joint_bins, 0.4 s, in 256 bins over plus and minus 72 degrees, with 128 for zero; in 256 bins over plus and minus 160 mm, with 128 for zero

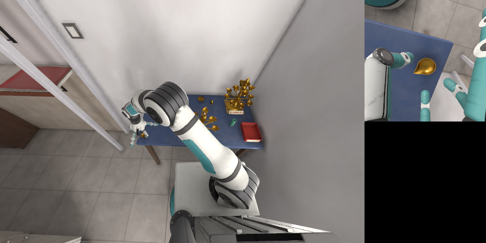R joints -51 48 88 1 44 3, 434 469 67, -1 0 -100, 68 74 0, 72, tips 0 -44 147, 113 -36 129, 26 36 146, -26 36 147, -112 -36 130. Torso joints 692. Base. Camera 12 189 845, 55 -1 -84, -1 -100 0

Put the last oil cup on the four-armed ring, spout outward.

128 130 127 128 127 128 101 128 132 128 128 128 128 126 124 128 130 125 128 128 128 128 128 128 128 128
